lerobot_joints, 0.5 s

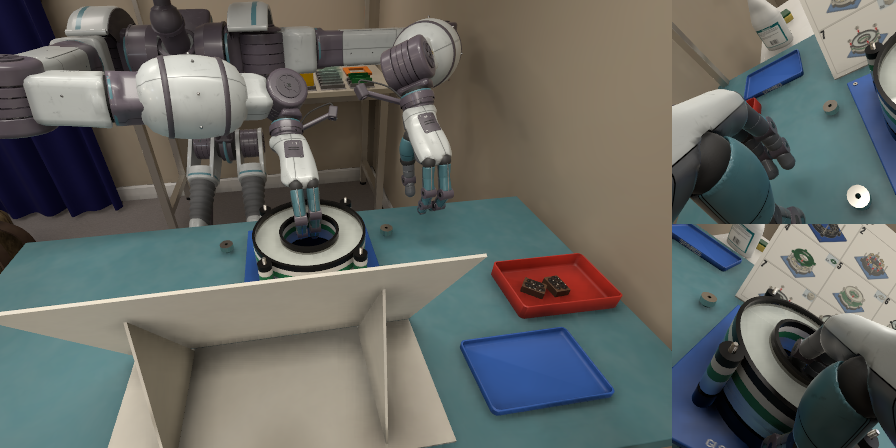R joints 130 -4 -96 108 -130 96 -73, 591 309 45, 14 1 -99, 99 7 14, 47, tips 21 23 153, 34 91 154, 9 92 154. L joints 129 99 -88 127 66 -70 50, 574 535 81, 0 0 -100, -95 -32 0, 41, tips 22 -27 153, 33 -89 155, 9 -89 154. Torso joints 313. Base. Camera 1206 333 482, -81 5 -59, 7 100 -2
{"right_j1.pos": 130.2, "right_j2.pos": -3.6, "right_j3.pos": -95.8, "right_j4.pos": 107.6, "right_j5.pos": -129.8, "right_j6.pos": 96.1, "right_j7.pos": -73.1, "right_grip.pos": 40, "right_thumb_x.pos": 21.3, "right_thumb_y.pos": 23.4, "right_thumb_z.pos": 153.1, "right_index_x.pos": 33.7, "right_index_y.pos": 91.0, "right_index_z.pos": 154.5, "right_middle_x.pos": 9.5, "right_middle_y.pos": 91.5, "right_middle_z.pos": 153.9, "left_j1.pos": 129.1, "left_j2.pos": 99.3, "left_j3.pos": -88.1, "left_j4.pos": 126.8, "left_j5.pos": 65.6, "left_j6.pos": -70.2, "left_j7.pos": 50.0, "left_grip.pos": 34, "left_thumb_x.pos": 21.5, "left_thumb_y.pos": -27.3, "left_thumb_z.pos": 153.1, "left_index_x.pos": 33.3, "left_index_y.pos": -88.7, "left_index_z.pos": 155.0, "left_middle_x.pos": 9.2, "left_middle_y.pos": -88.7, "left_middle_z.pos": 154.3, "t1.pos": 312.9, "forward.pos": 0.0, "left.pos": 0.0, "turn_left.pos": 0.0}

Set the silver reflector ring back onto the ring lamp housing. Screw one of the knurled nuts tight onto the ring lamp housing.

{"right_j1.pos": 129.0, "right_j2.pos": -3.5, "right_j3.pos": -95.4, "right_j4.pos": 107.9, "right_j5.pos": -131.6, "right_j6.pos": 97.3, "right_j7.pos": -73.3, "right_grip.pos": 27, "right_thumb_x.pos": 24.8, "right_thumb_y.pos": 58.4, "right_thumb_z.pos": 144.1, "right_index_x.pos": 32.3, "right_index_y.pos": 74.0, "right_index_z.pos": 150.4, "right_middle_x.pos": 9.1, "right_middle_y.pos": 74.0, "right_middle_z.pos": 147.4, "left_j1.pos": 129.1, "left_j2.pos": 99.3, "left_j3.pos": -88.1, "left_j4.pos": 126.8, "left_j5.pos": 65.6, "left_j6.pos": -70.2, "left_j7.pos": 50.0, "left_grip.pos": 34, "left_thumb_x.pos": 21.6, "left_thumb_y.pos": -27.8, "left_thumb_z.pos": 153.0, "left_index_x.pos": 33.3, "left_index_y.pos": -89.2, "left_index_z.pos": 154.4, "left_middle_x.pos": 9.1, "left_middle_y.pos": -88.3, "left_middle_z.pos": 154.5, "t1.pos": 313.0, "forward.pos": 0.1, "left.pos": 0.0, "turn_left.pos": 0.0}
